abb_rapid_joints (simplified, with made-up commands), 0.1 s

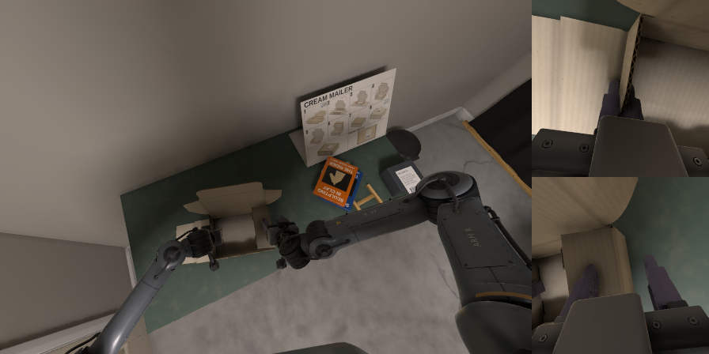R joints 59 32 -121 115 -5 -68 126, 354 -56 103, 56 17 -81, 2 -98 -19, 59. L joints -4 30 -34 102 -38 -67 80, 346 179 17, 22 0 -98, 4 -100 1, 7. Torso joints 757. Base. Head -8 68. Camera 217 -8 885, 37 -5 -93, -14 -99 0
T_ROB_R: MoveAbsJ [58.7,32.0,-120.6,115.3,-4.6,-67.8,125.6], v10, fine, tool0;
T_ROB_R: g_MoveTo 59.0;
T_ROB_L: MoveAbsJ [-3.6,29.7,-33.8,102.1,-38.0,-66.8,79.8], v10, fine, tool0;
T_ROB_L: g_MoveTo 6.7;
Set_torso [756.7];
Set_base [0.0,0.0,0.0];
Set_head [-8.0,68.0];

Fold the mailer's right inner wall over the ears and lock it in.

T_ROB_R: MoveAbsJ [62.9,25.6,-131.7,112.1,8.3,-67.8,126.0], v500, fine, tool0;
T_ROB_R: g_MoveTo 36.5;
T_ROB_L: MoveAbsJ [-3.2,29.9,-34.9,100.3,-36.8,-65.5,79.3], v80, fine, tool0;
T_ROB_L: g_MoveTo 0.4;
Set_torso [755.9];
